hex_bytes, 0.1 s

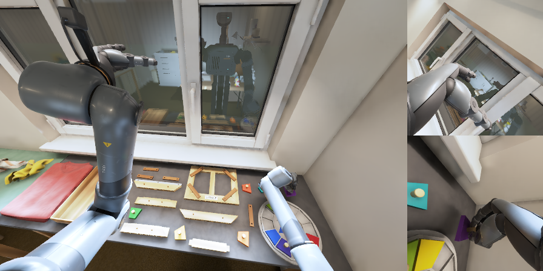R 465 674 381, 49 82 -30, 51 1 86, 6, tips 17 34 123, 25 58 124, 6 55 124, -13 42 57. L -180 65 409, 52 7 85, 84 10 -53, 96, tips 17 13 122, 29 -106 123, 6 -107 125, -18 -107 121. Base. Camera 770, 0 63 78, 100 0 0

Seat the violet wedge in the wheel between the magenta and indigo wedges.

7E176D7F87957ED741FFF8008108008008008008007F37F4800800800800800800800800800000800800800800800800800800800800800800800800800
